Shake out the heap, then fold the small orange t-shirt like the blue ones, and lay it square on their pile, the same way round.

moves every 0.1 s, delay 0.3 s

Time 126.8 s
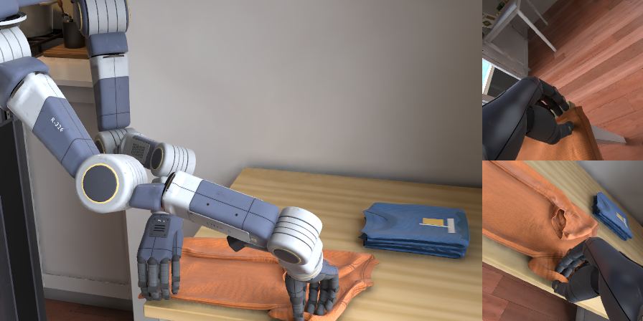C521 R525673515500600501533499594010t516535625i521559626m504560625r487559622l473561609e448609510 L459673537500600500516500599016t515469625i521437625m504439625r487439621l472438609e429638627

R498504502t500507500i500492498m500495500r500495500l500495500 L501501504t500495500i500504500m500505500r500505500l500506500
R498504502t500508499i500496499m500495500r500494500l500495500 L501501503t500495500i500504500m500505500r500505500l500505500
R498503502t500504498m500494499l500495500 L500502503t500494500i500505500m500505500r500505500
Rt500505498i499497499m500496499 L500502503t499493500i500505500m500506500r500505500
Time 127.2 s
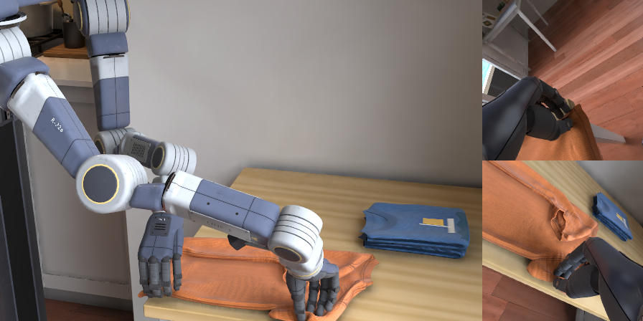C521 R525673516500600501533499594001t515538625i521553626m504555626r487553622l472555609e448609511 L459673538500600500516500599005t515463625i521442625m504444625r487445622l472446610e429638628

R498504502t501517495i499491497m500497498 Li500506499m500506499
Rt503529489i498486494m500495496 Lt500498499i500508499
Rt504537483i498482492m500493495 Li500508498
Lt500495498i499504499
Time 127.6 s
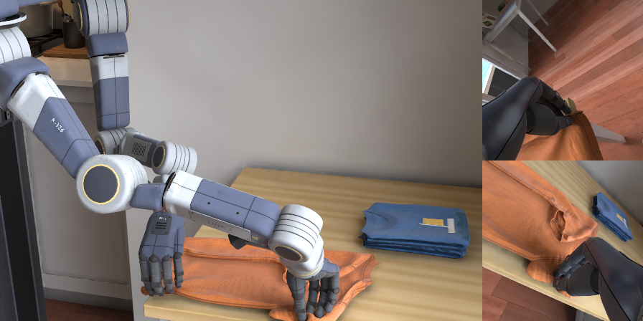C521 R525673516500600501533500594000t514537626i521551626m504551626r487548622l472549609e448610511 L459673539500600500516500599000t515460626i521445626m504448627r487451622l472451610e429639629

Lt501479494i499507497m501506497
R498503501 Lt502468489i498512495m501508496
Lt504461483i498517492m501511494
hold
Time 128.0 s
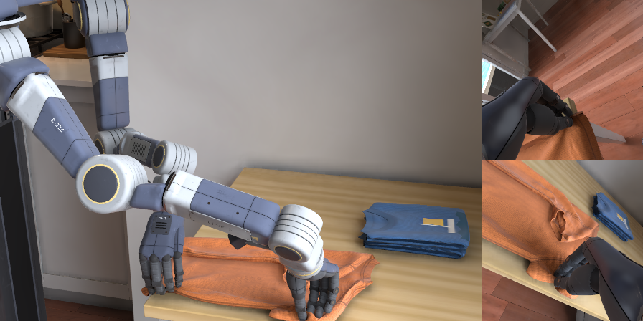C521 R525673517500600500533500594000t514540626i520551626m503551625r487548622l472549609e448610511 L459673539500600500516500599000t515462626i522448626m503451626r487453622l472451610e429639629

hold
Lm503509495
hold
hold
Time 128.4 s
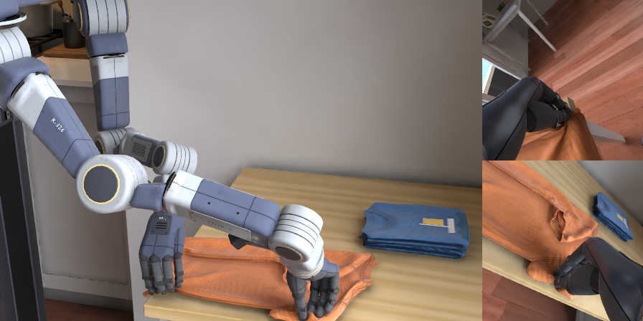C521 R525673517500600500533500594000t514540626i521550626m503551625r487548622l472549609e448610511 L459673539500600500516500599000t514451624i522448626m502452626r487453622l472451610e429639629

hold
hold
hold
hold
R498498501 L500498502499500500500
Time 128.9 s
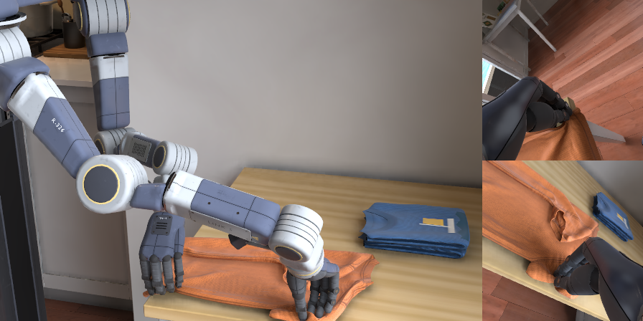C521 R525673517500600500533500594000t514540626i521550626m503551625r487548622l472549609e448610511 L459673539500600500516500599000t515451624i523447626m504451626r487453622l472451610e429639629

R498493502499500500500 L500495503498500501500
R499489503 L500493503497501501500
R499486504499500501500 L500491503496501501500
R500484506498500501500t505534484e500497496 L500490505496501501500
R501483508 L500490506496501501500
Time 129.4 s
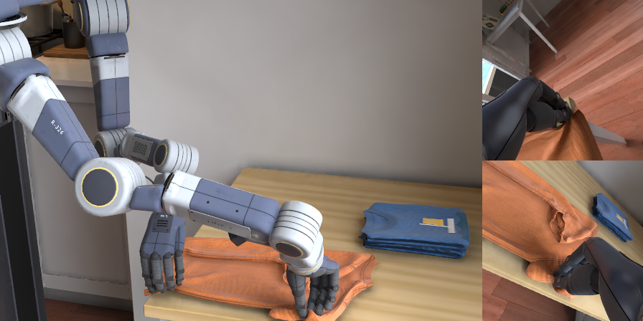C521 R525672517500600500533500594000t514540625i521550626m503552625r487548622l472549609e447611511 L459673539499600498517502599000t515451624i523447626m504451626r487453622l472451610e429639630

R501483510499500500500 L501490506496501500500
R502483512499500501500 L502489508495502501500
R503484515499500501500 L502490510495502501500t504472486
R504485517499500500500 L503491511495501501500
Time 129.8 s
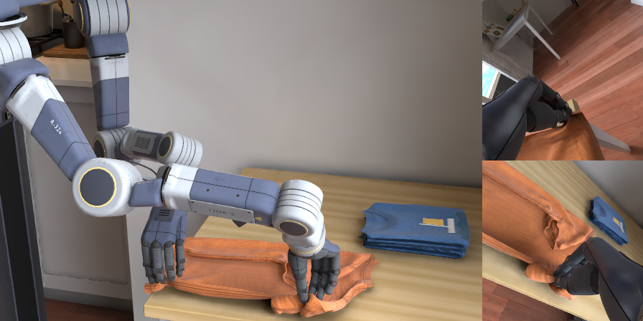C521 R526664519499600498533503594000t514540625i521550626m503552625r487548622l472549609e446611510 L460668541498600492518509598000t515450624i523447626m504451626r487453622l472451610e428639632

R504486518498500500500 L503492512495501502500
R504488518 L503493512495501502500
R502493513 L501495508
R500497505 L500499503
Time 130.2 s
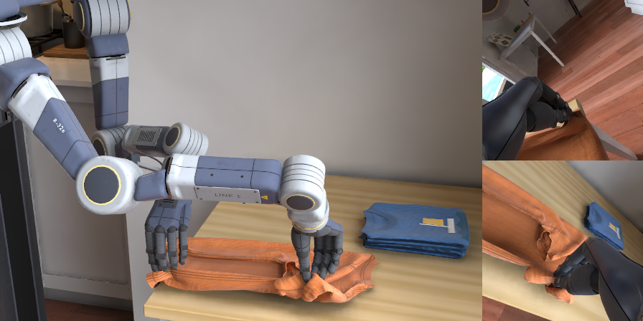C521 R527658525498600496533504594000t514540625i521550626m503552625r487548622l472549609e447610511 L461664544497599485520515597000t515450624i523447626m504451626r487453622l472451610e427640635

hold
hold
hold
hold
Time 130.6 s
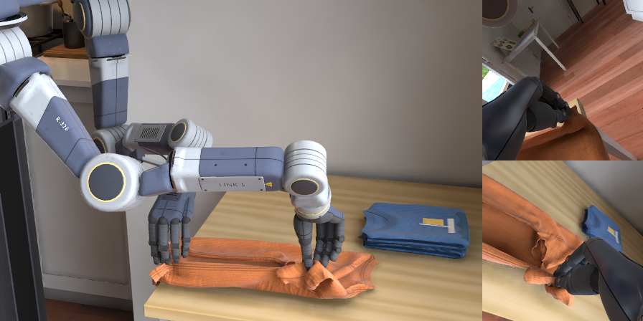C521 R528655530498600495533506594000t514541625i521550626m503552625r487548622l472549609e449610512 L462662547495598481521520596000t515450624i523447626m504451626r487453622l472451610e426640637

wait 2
R502497510499500501500 L501498507497501500500
R505494520498500501500 L503497513495502501500
R506495524 L503498515495502501500
R505499523498500500500 L503500515495502501500
